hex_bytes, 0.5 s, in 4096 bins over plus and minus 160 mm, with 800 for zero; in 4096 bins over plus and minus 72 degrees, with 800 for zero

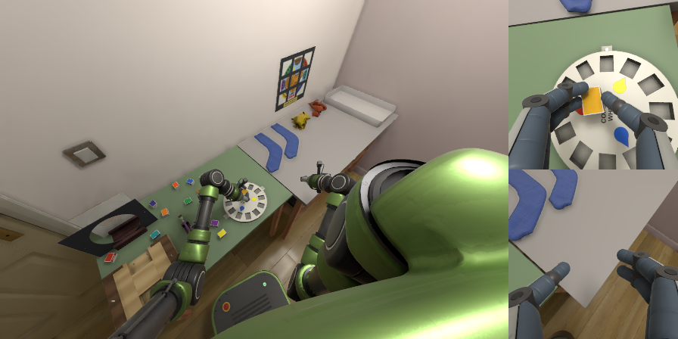R 290 669 472, 21 71 68, 98 -19 -10, 60, tips 0 -39 145, 12 38 147, -12 38 147. L -49 752 443, 34 79 50, 61 22 -76, 18, tips 0 18 145, 12 -14 145, -12 -19 147. Base. Camera 1610, 0 79 61, 100 0 0

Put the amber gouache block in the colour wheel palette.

80080080080080080086C8008008008008008008008008009BD877A4B7818408B3F9E800800800800800800800800800800800800
